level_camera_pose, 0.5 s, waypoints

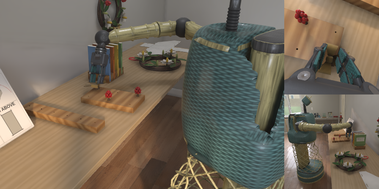R -239 596 1441, -14 92 -36, -93 0 37, 38. Base. Camera 684, 1 43 90, 100 -2 0
R440649610486592464407500537038 B500500500

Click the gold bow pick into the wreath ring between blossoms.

R440649610486592464407500536000
